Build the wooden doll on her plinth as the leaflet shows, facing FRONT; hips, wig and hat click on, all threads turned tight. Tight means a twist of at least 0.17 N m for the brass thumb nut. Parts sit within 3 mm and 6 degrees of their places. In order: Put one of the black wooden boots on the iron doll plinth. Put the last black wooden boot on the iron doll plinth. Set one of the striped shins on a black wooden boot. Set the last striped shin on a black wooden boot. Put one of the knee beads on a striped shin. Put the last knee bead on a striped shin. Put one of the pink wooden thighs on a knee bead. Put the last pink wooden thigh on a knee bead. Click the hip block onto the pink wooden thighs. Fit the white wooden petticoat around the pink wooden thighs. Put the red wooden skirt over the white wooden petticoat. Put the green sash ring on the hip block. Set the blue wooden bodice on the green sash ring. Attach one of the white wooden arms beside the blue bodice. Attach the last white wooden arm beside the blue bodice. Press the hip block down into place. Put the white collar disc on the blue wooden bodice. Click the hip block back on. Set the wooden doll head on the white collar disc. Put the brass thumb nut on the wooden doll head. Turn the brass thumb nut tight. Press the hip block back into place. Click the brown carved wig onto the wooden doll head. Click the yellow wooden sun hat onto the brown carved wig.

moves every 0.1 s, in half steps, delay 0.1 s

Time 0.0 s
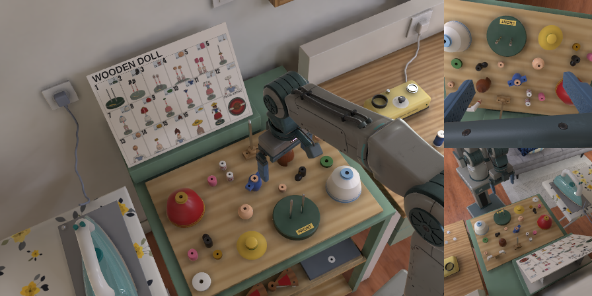C555 R516718384499600500421500439110e563637313

hold
R505502509500502500500
R509506524500506500460
R519524546500512500460
R527552567500516500460
R534576576500518500463
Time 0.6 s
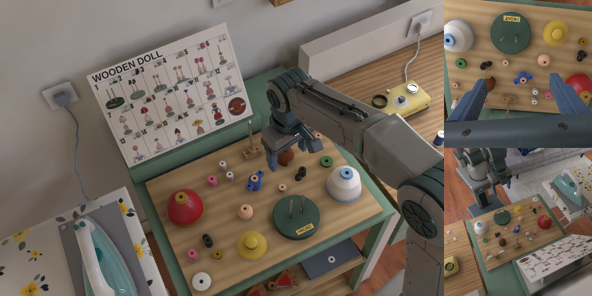C555 R518722390499600500417500444069e561638316

R533588578500520500500
R533592574500518500500
R530596570500518500500
R527600567501516498500
R525604562501516498500
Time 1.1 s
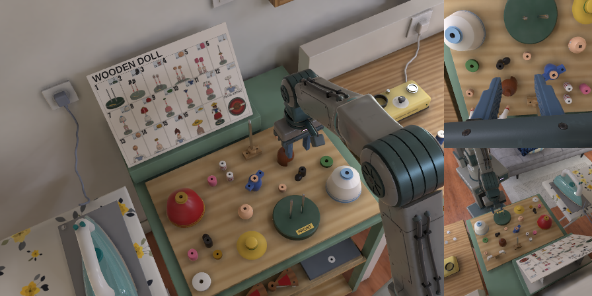C555 R526744409500600500409499458040e553645333

R524606554500514500500
R522610549502512501500
R517614540502510501500
R512616532502508501500
R508600521
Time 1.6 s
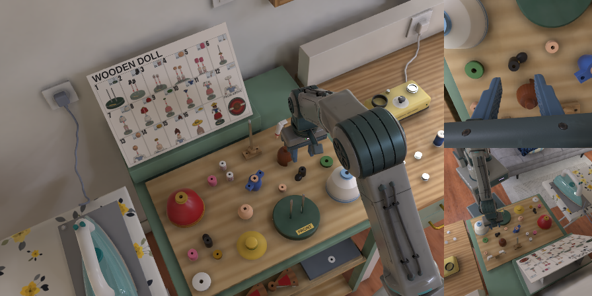C555 R531769420500600500406500467040e546657353

R504576511500502500500
R501544503
R500518500
hold
hold
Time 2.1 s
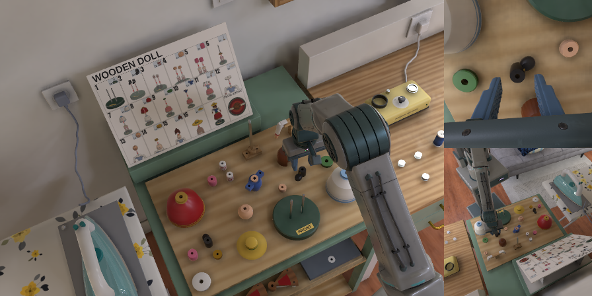C555 R532786423500600499405500469040e544666362

hold
R500514500
R500528500
R499536502
R499530502
R500518500
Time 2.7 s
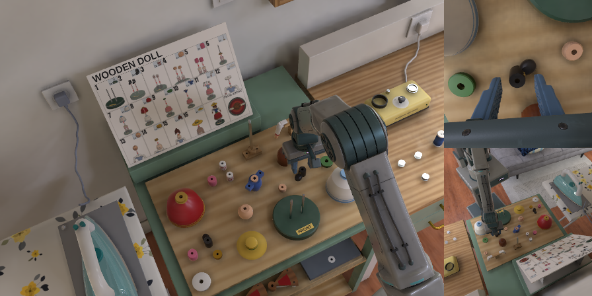C555 R532790424500600499405500469040e544669364

R501508498502502501476
hold
hold
hold
R500496500
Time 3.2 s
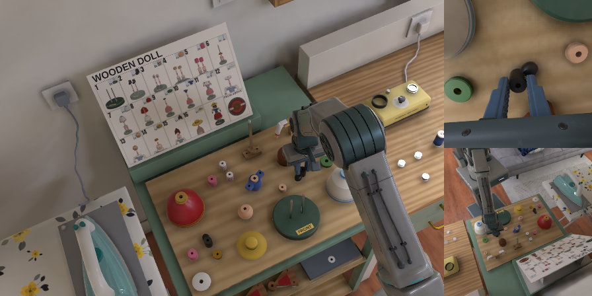C555 R532793424500600500405500470021e543670365

R500478500500498500493
R499456497500496500500
R494428484500486500500
R489410471500474500500
R482404452498460499500
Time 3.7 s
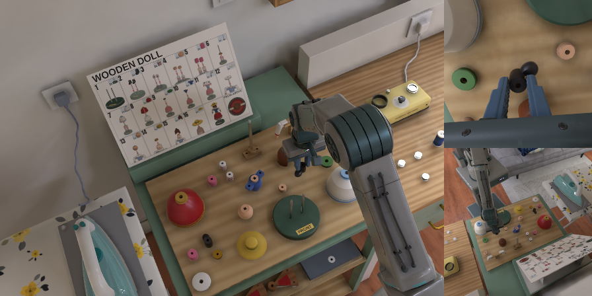C555 R531782422500600501407500464021e545665361

R477410439498448499500
R472420426498436499500
R470430419500430500500
R469442416498428499500
R469452418498428499500
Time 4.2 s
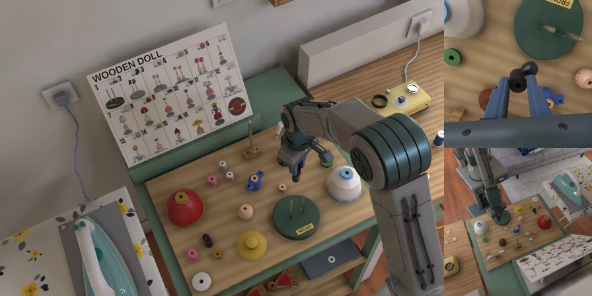C555 R525762405500600501436501423021e551650343

R470464421498430499500
R472476426499436502500
R478490442499450502500
R485500460498466499500
R492508479498480499500
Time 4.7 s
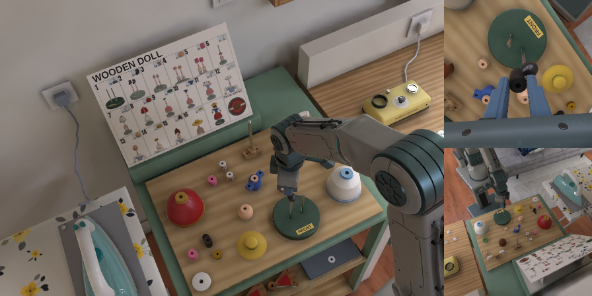C555 R518755387500600501484501401021e556642330

R496510489
hold
R500502500500500500500
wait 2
R500500500
R506506501
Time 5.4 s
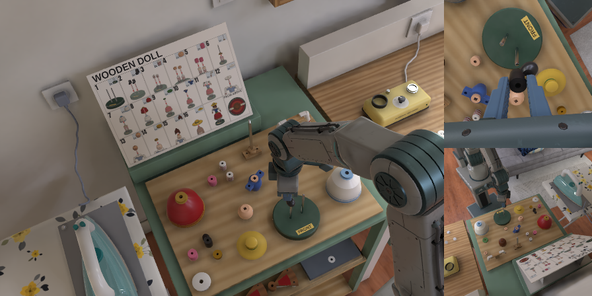C555 R518757385500600500491500400021e556642329

R518518499500502500500
R521528498
R512530499
R504536500
R502548501
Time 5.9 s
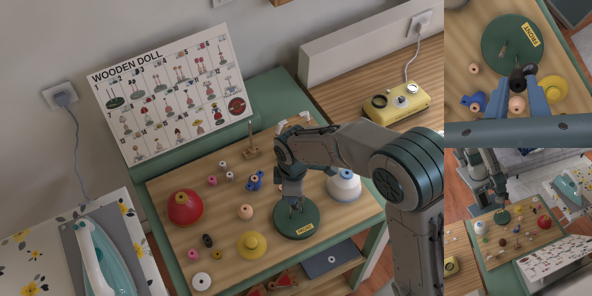C555 R520762385500600500490500401021e556643331

R500562500
R500570500
R500572500
R500572500
R501562498
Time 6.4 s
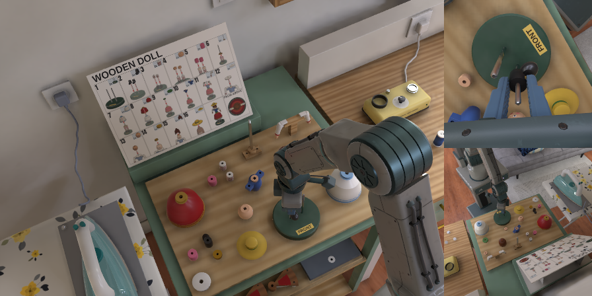C555 R521778385501600500490500401021e550649340

R501546498
R501526498
hold
hold
R500500500
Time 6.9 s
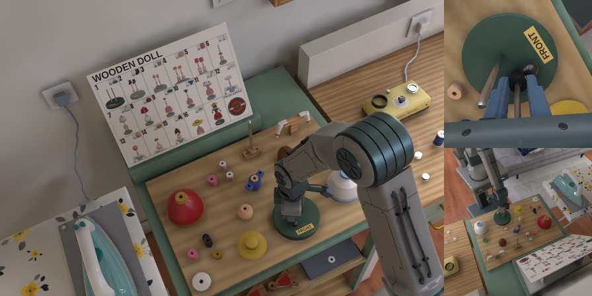C555 R521787385500600500490500401021e546653347

hold
R500500500500500500510
R500500500500500500509
R500496500
R500478500
R500454500
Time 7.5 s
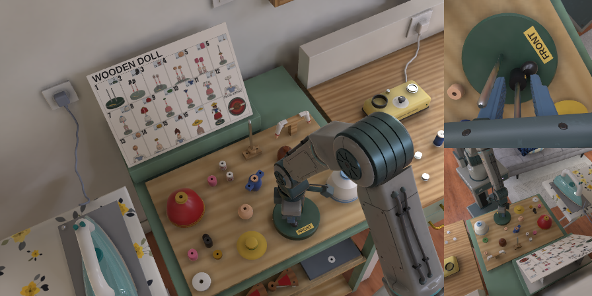C555 R521786385500600500490500401030e546653347

R500424500
R500406500
R497402501
R490414498500494500500
R460438491500478500500
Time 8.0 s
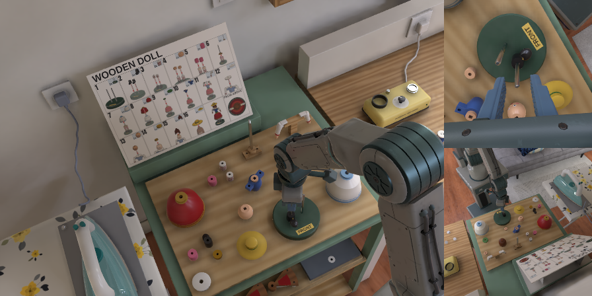C555 R520768385500600500490500401030e553645335

R429460482500462500509
R405484477498450499500
R395502475498446499500
R391518474500444500500e447524520
R391526474499444502500e442528522
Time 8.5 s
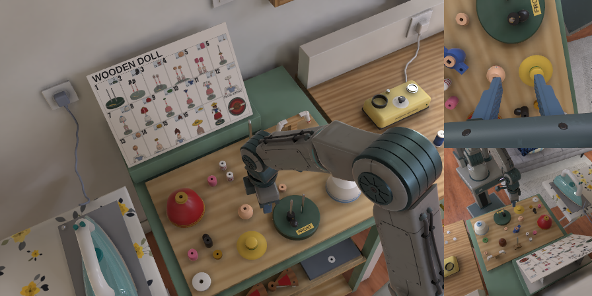C555 R500760380501600500527500404039e550645333

R394534473499444502500e441534529
R399540475499446502500
R401550476499448502500
R408558476502450501500
R419570480502456501500
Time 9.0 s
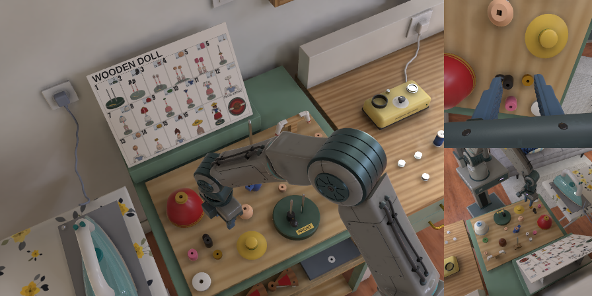C555 R474770373500600500568499427039e535654340

R433574483499464502500
R458568490499478502500
R480552496499490502500
R495528498502496501500
hold
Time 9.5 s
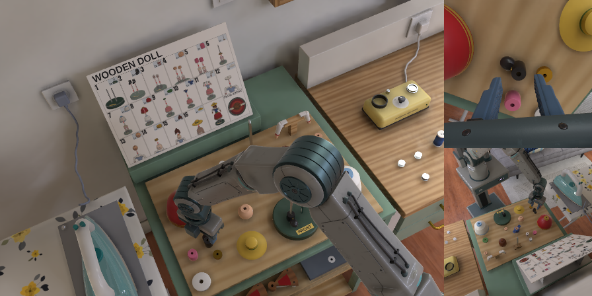C555 R462785370500600500583500444039e522667346

hold
hold
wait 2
R503514499
R504526500
R504534500
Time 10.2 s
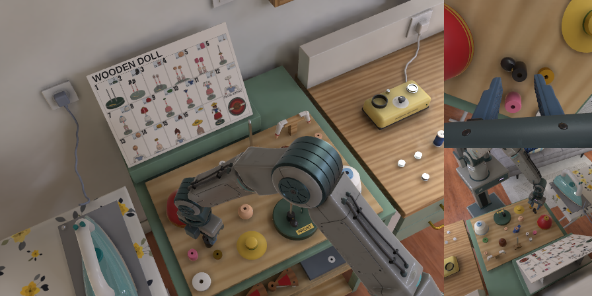C555 R462786370500600500583500444039e521668347

R503530499
R501520498
R500506500500500500477
R500498500
hold
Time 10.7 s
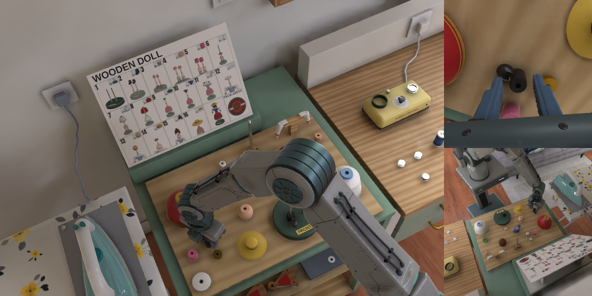C555 R463792370500600500583500444022e519671348

hold
R500496500499500502493
R502476501499502502500
R505450502500508500500
R521424507500530500500
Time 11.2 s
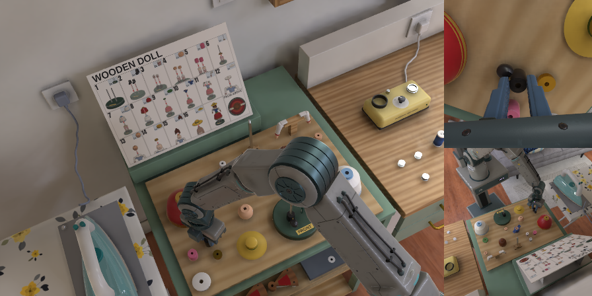C555 R463789370499600500582500443021e520669348

R540412513501554498500
R554416517500570500500
R558430517498576499500
R560446518498578499500
R559454520499578497500
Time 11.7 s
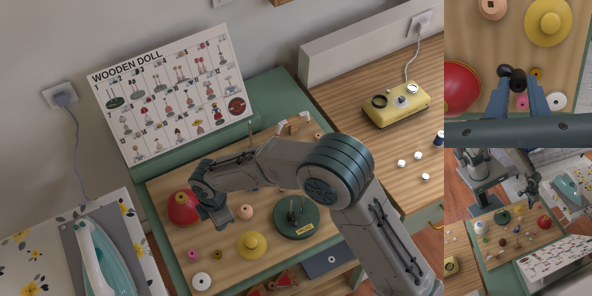C555 R474770374499600500543500410021e531656340

R557462519501578498500
R558466517501578498500
R558468517501578498500
R560470518500578500500
R557474519500578500500
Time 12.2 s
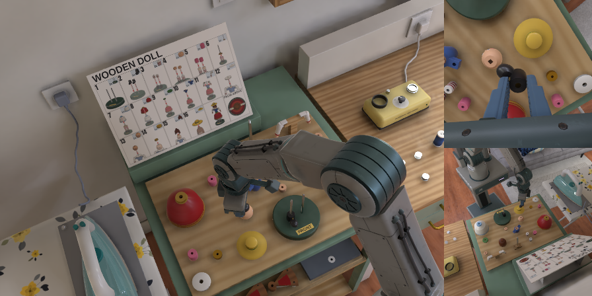C555 R489761378500600500476500403021e539649332

R559478520500580500500
R557480519501580498500
R558480517501578498500
R558482517501578498500
R560484518500578500500
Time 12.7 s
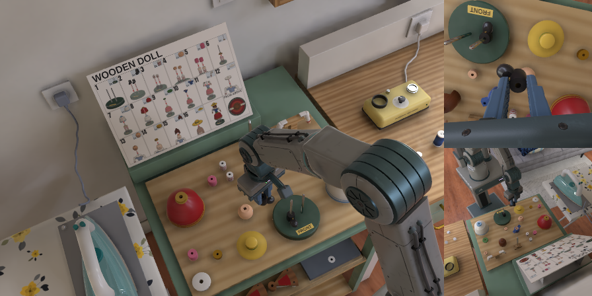C555 R503755383500600500420500440021e545645327

R559488520500578500500
R560490518500578500500
R558492517501578498500
R558494517501578498500
R557500519500578500500
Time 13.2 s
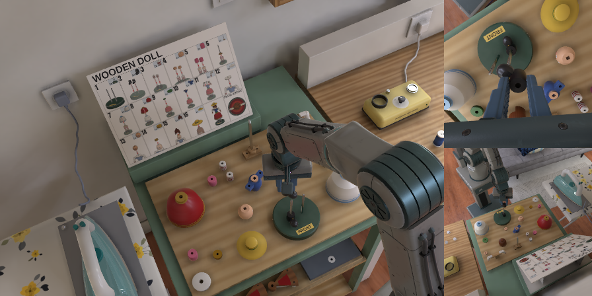C555 R518753387500600500400500505021e550642325

R555506518500574500504
R544512515500560500500
R531516509501542498500
R518516504501524498500
R508512501500510500500
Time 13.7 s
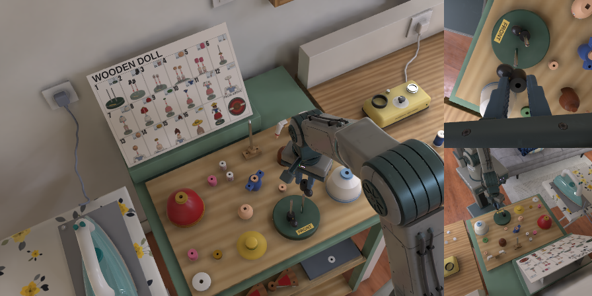C555 R529755391500600500416500554021e551642325

R504506502500504500500
hold
R500500500500500500500
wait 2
R493514490
R488526484500498500500
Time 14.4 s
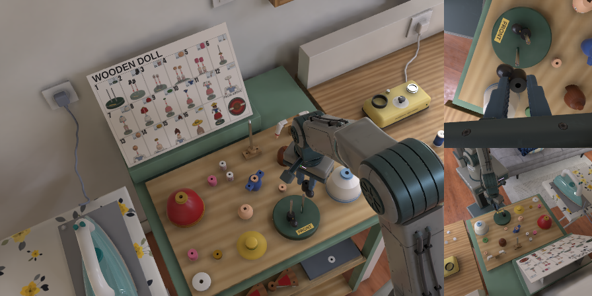C555 R530756391500600500418500557021e551643326

R489532484
R496530494
R500540500
R500556500
R500568500
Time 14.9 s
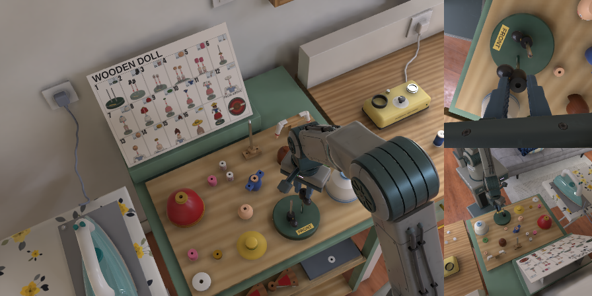C555 R528764388500600500417500556021e547644329

R498572499
R498572499
R499570497
R499556497
R501538498499500502500
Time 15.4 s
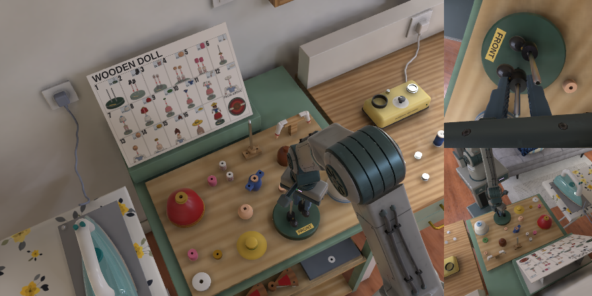C555 R528782389501600500417500556021e540652339

R500518500
hold
hold
R500500500500500500510
R500500500500500500509
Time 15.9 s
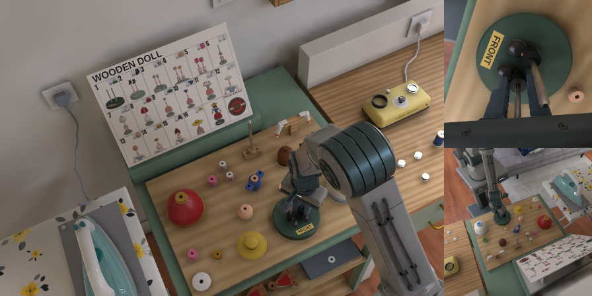C555 R528787388500600500417500556021e539654343

R500496500
R500478500
R500454500
R500424500
R499404502
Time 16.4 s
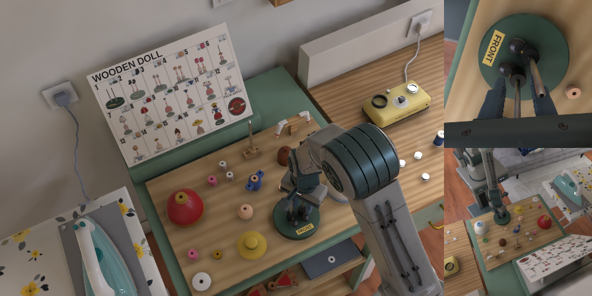C555 R528783388500600500417500556030e541652340

R497402503
R490414507500498500500
R465438524500496500500
R440460541500492500509
R417486553498488499500
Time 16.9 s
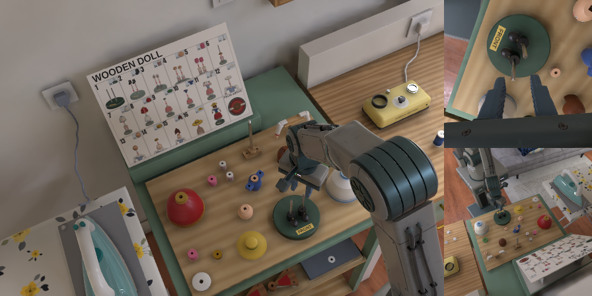C555 R526761390499600500416499555030e547644328

R408502560498488499500e436540540
R407516562500488500500
R407526562502486501500
R410534561502488501500
R410540559500488500500
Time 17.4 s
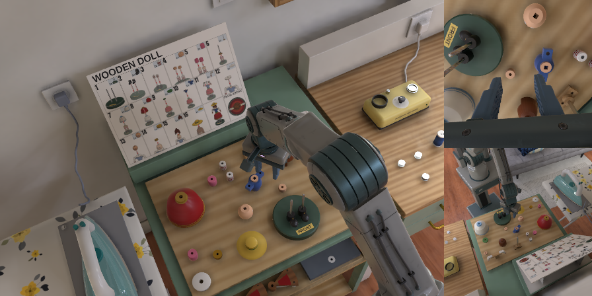C555 R504761405500600500411500546039e533654338

R414550556500488500500
R419558554502488501500
R431570548501490503500
R444576538501492503500
R465570524
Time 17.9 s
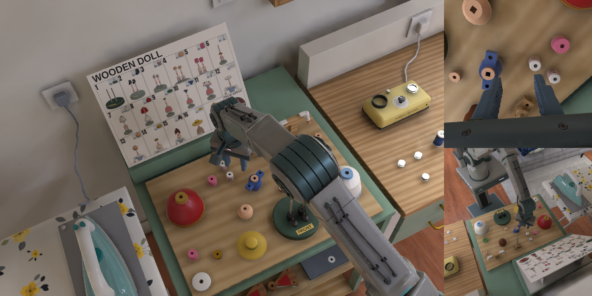C555 R483774418500600500407501536039e520673352

R482552512
R494528504
R499510502
hold
hold
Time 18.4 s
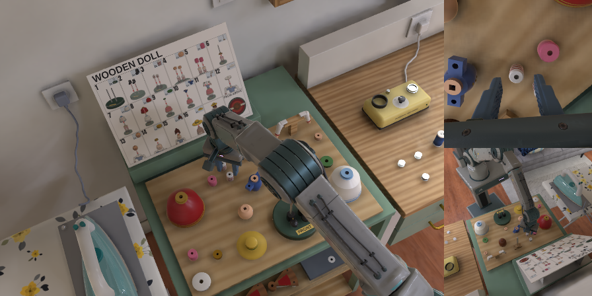C555 R477785422500600500406500535039e516683357

hold
R502518501
R504536502
R504546502
R502540501
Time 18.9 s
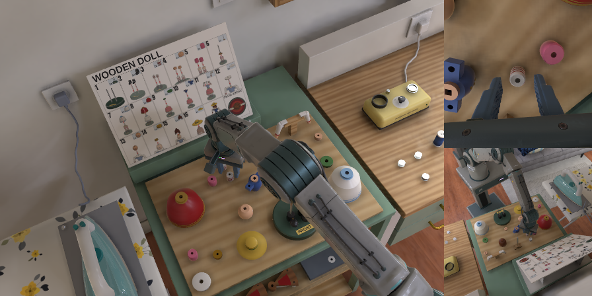C555 R478790422500600500406500535039e515684357

R500524500500498500500
hold
R500500500
hold
R500500500500500500477
R500500500
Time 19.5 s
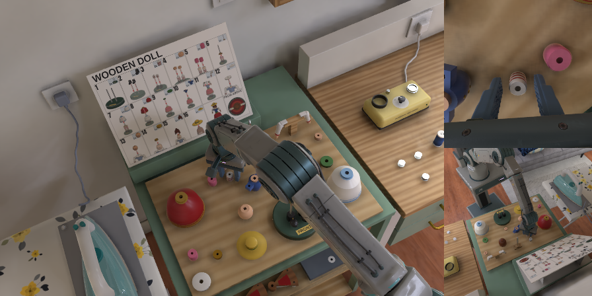C555 R478794422500600500406500534039e515687359

hold
hold
R500488500
R501468498500500500495
R510440493
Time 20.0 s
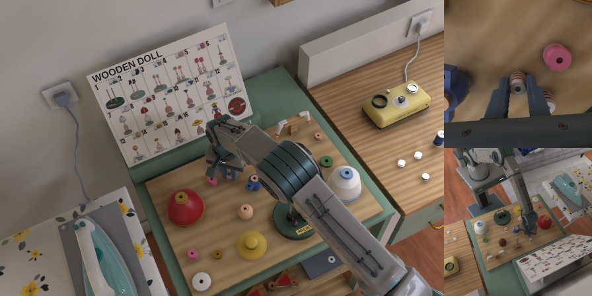C555 R478794422500600500406500534020e515687359

R524418486
R541408477500498500500
R555410465
R567420458498496499500
R576428453498496499500
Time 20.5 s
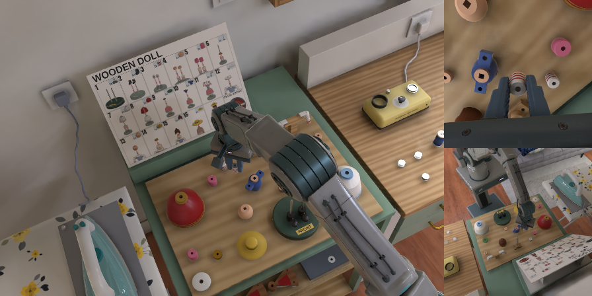C555 R485775417499600500406499533020e522671351

R582438449499496497500
R585446446499496497500
R589456443498496499500
R592462445498496499500
R593472443498496499500
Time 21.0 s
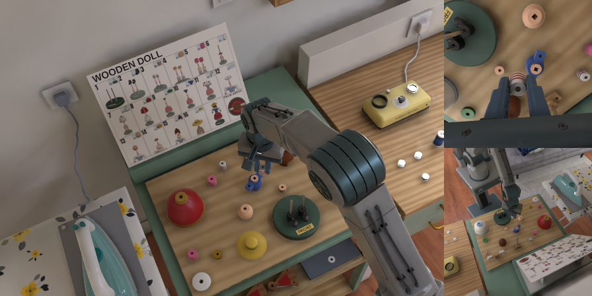C555 R505760404500600500404500530020e536653338

R589482443500496500500
R577494451500496500500
R555506465
R530514481499498497500
R513514490
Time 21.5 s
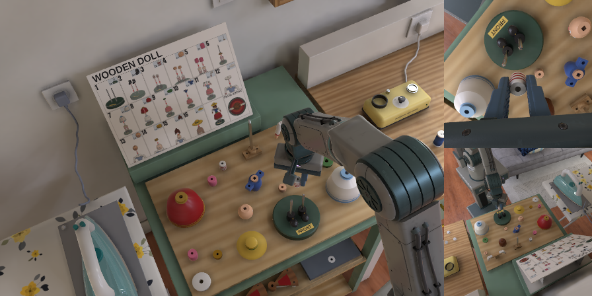C555 R525756392499600500404499527020e550643328

R506510496
hold
hold
hold
hold
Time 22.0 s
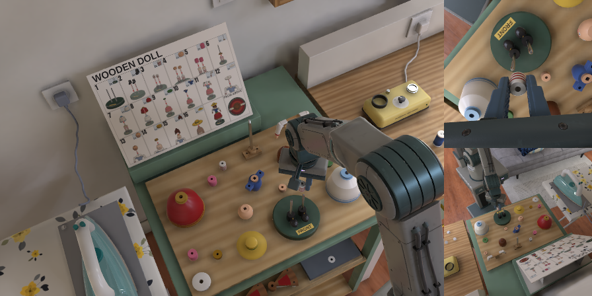C555 R527758391500600500403500526020e550643328

R505510494
R508522486
R508528486
R505526494
R500532500
R500540500
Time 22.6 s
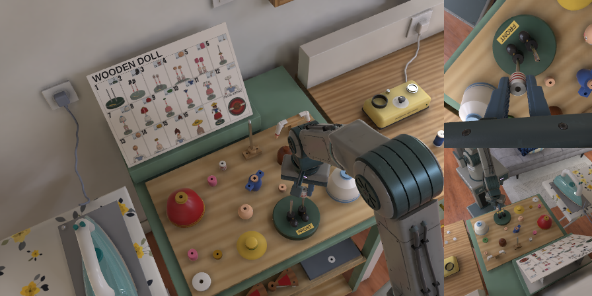C555 R529763389500600500403500526020e549644329

R500552500
R500558500
R500560500
R501556498
R501544498
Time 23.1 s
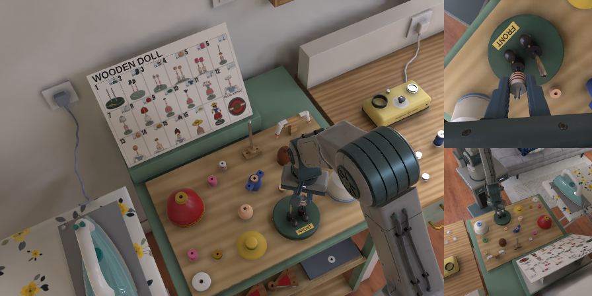C555 R529776389501600500403501526020e544649337

R500528500
R500512500
hold
hold
hold
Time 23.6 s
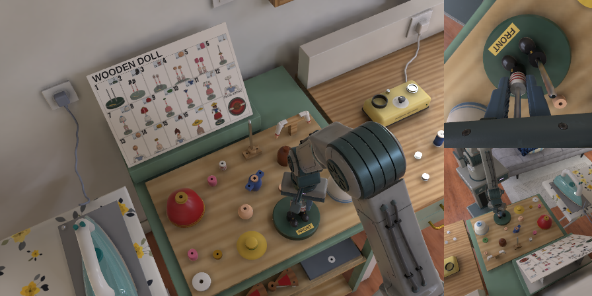C555 R529782389500600500403500526020e542652341

R500500500500500500510
hold
hold
hold
R500488500
R500466500
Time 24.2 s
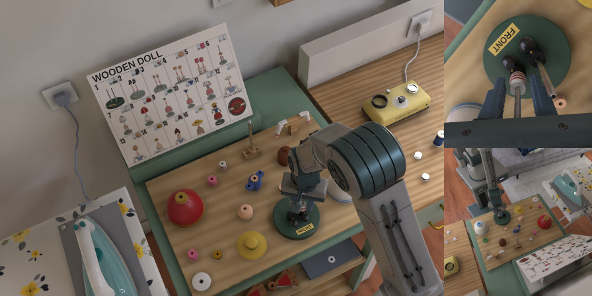C555 R529782389500600500403500526030e542652341

R500436500
R500410500
R492404508
R477418518
R452444538498502499500
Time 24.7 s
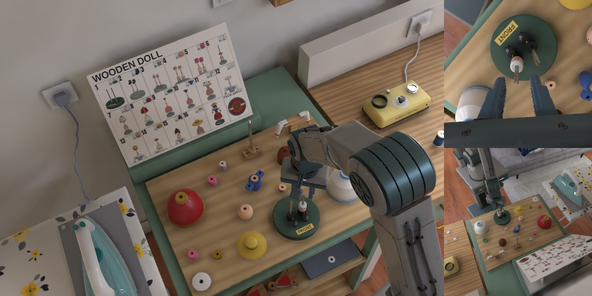C555 R528764389500600500403500526030e548645331

R427470555498504499500
R411490568500504500509
R407504572500504500500
R407514572500504500500
R407522570500504500500
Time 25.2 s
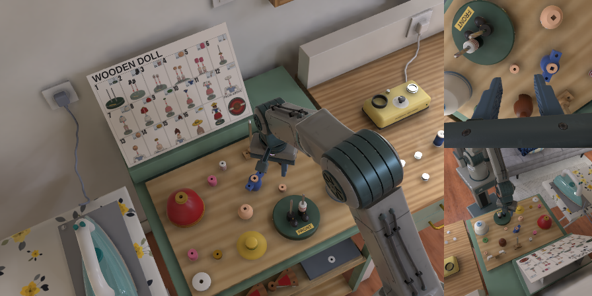C555 R508758404501600499404501529039e540650337

R408530569501504503500
R410536569501504503500
R413544568502504501500
R416552566502504501500
R423562560502504501500
